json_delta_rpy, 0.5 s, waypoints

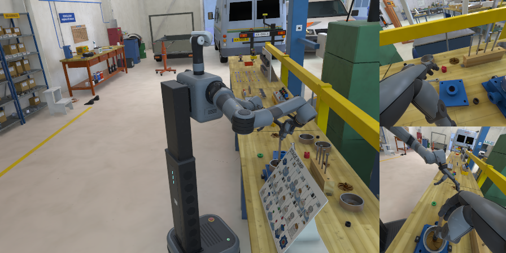R 332 -381 283, -32 27 -91, 64 77 0, 24, tips 17 27 124, 25 67 124, 6 67 125, -13 40 66. L 489 -123 172, -27 -35 -90, -90 42 11, 96, tips 17 37 106, 32 -130 106, 6 -131 107, -20 -131 104. Base. Camera -675 -1403 933, 39 84 -38, 89 -44 -7

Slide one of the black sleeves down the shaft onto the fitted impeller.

{"right": {"position": {"x": 0.5, "y": 0.5, "z": -0.6}, "grip": 0.26, "thumb": {"thumb_x": -0.9, "thumb_y": 0.0, "thumb_z": 0.0}, "index": {"index_x": -0.2, "index_y": 0.9, "index_z": 0.1}, "middle": {"middle_x": 0.0, "middle_y": 0.8, "middle_z": -0.2}, "ring": {"ring_x": 0.0, "ring_y": 0.0, "ring_z": 0.1}}, "left": {"position": {"x": -0.3, "y": 0.4, "z": 0.3}, "thumb": {"thumb_x": 0.0, "thumb_y": 0.2, "thumb_z": -0.3}, "index": {"index_x": -0.3, "index_y": -0.1, "index_z": -0.1}, "middle": {"middle_x": 0.0, "middle_y": 0.3, "middle_z": -0.8}, "ring": {"ring_x": 0.1, "ring_y": -0.2, "ring_z": -0.1}}, "base": {"forward": 0.0, "left": 0.0, "turn_left": 1.9}}
